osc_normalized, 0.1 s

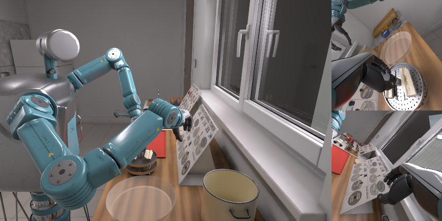R 579 -240 272, 30 31 -90, 63 65 44, 40, tips 15 19 124, 21 74 125, 4 75 125. L 436 -27 132, 8 -2 -100, -19 98 -3, 24, tips 16 -27 124, 21 -65 125, 4 -67 125. Base. Camera 341 -912 573, 23 93 -29, 97 -24 1

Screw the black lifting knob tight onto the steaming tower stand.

[0.000, 0.000, 0.000, 0.000, 0.000, 0.000, 0.16, 0.000, 0.000, 0.000, 0.000, 0.000, 0.000, 0.000, 0.000, 0.000, -0.001, 0.004, 0.003, 0.004, 0.005, -0.112, 0.81, 0.000, 0.000, 0.000, 0.000, 0.000, 0.000, 0.000, 0.000, 0.000, 0.000, 0.000, 0.000]
